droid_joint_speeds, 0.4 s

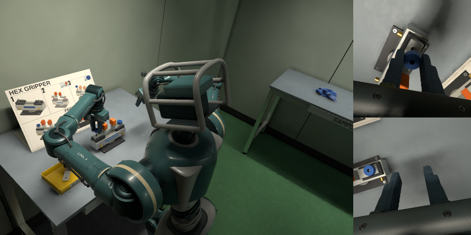R joints 104 67 -89 123 -100 87 63, 450 -283 198, 42 -6 -91, -14 -99 0, 35. L joints 91 4 -85 70 -90 94 170, 500 -35 125, 0 -1 -100, 97 24 -1, 25. Torso joints 388. Base. Camera -244 567 916, 39 -71 -58, -80 -57 16

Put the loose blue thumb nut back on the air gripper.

[0.00, 0.00, 0.00, 0.00, 0.00, 0.00, 0.00, 0.69, -0.03, 0.03, -0.01, 0.04, -0.03, -0.04, 0.01, 0.86, 0.000, 0.000, 0.000, 0.000]
